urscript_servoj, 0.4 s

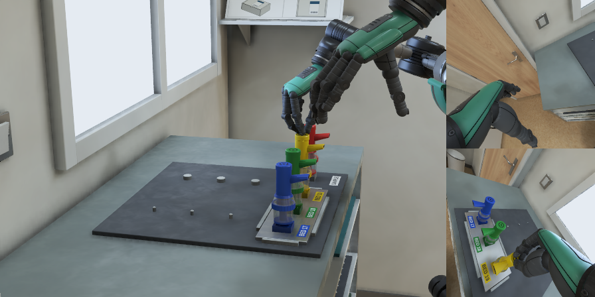R joints 127 94 -102 136 -95 71 -152, 397 -270 173, 0 0 -100, 96 30 0, 1, tips 15 37 124, 24 52 126, 6 53 125, -10 40 66, -21 39 59. L joints 111 69 -59 116 87 -103 46, 421 266 336, -1 0 -100, -100 -3 1, 96, tips 15 12 123, 21 -106 124, 4 -106 125, -13 -107 122, -28 -104 102. Torso joints 262. Base. Camera 678 1174 553, -7 -96 -28, -100 8 -2
servoj([2.2175, 1.6339, -1.7875, 2.3709, -1.6497, 1.2354, -2.6604]) # right
rq_move(253) # right
set_thumb([0.015, 0.037, 0.124]) # right
set_index([0.024, 0.052, 0.126]) # right
set_middle([0.006, 0.053, 0.125]) # right
set_ring([-0.010, 0.040, 0.066]) # right
set_little([-0.021, 0.039, 0.059]) # right
servoj([1.9362, 1.1994, -1.0371, 2.0292, 1.5160, -1.8040, 0.8105]) # left
rq_move(0) # left
set_thumb([0.015, 0.012, 0.123]) # left
set_index([0.021, -0.106, 0.124]) # left
set_middle([0.004, -0.106, 0.125]) # left
set_ring([-0.013, -0.107, 0.122]) # left
set_little([-0.028, -0.104, 0.102]) # left
set_torso([0.262])
set_base([0.000, 0.000, 0.0000])

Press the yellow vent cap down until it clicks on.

servoj([2.1598, 1.6436, -1.8252, 2.3744, -1.7122, 1.1730, -2.6606]) # right
rq_move(255) # right
set_thumb([0.015, 0.045, 0.123]) # right
set_index([0.023, 0.049, 0.125]) # right
set_middle([0.006, 0.049, 0.124]) # right
servoj([1.9356, 1.1876, -1.0417, 2.0194, 1.5092, -1.8047, 0.8104]) # left
set_base([0.000, 0.000, 0.0002])
